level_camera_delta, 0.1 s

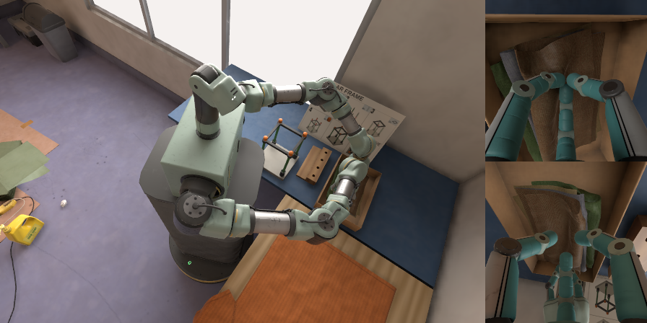R 516 963 471, 29 95 12, -45 3 89, 26, tips 0 -21 146, 18 10 147, -18 10 147. L 626 1019 597, 31 95 -2, 95 -31 -5, 3, tips 0 10 146, 8 -5 147, -8 -5 146. Base. Camera 1875, 6 85 53, 100 -7 0

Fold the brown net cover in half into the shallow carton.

R500500500500500500501t500500500i500501500m500500499 L507511495500500500501t500501500i500500500m499500500
